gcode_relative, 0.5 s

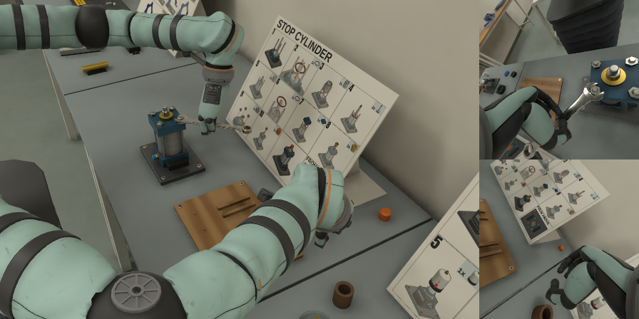R 584 -344 108, 0 0 -100, 94 34 0, 6, tips 15 26 91, 15 53 92, 6 36 62. L 538 26 121, 19 31 -93, 60 72 36, 3, tips 14 -26 91, 16 -46 92, 5 -38 53. Camera 221 -711 687, 36 68 -64, 88 -47 0

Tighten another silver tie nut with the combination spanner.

T1 G91 G1 X0.0 Y0.0 Z0.0 A0.0 B0.0 C0.0 S6.2
T2 G91 G1 X-6.2 Y-6.0 Z-0.2 A0.0 B0.0 C-6.4 S0.0
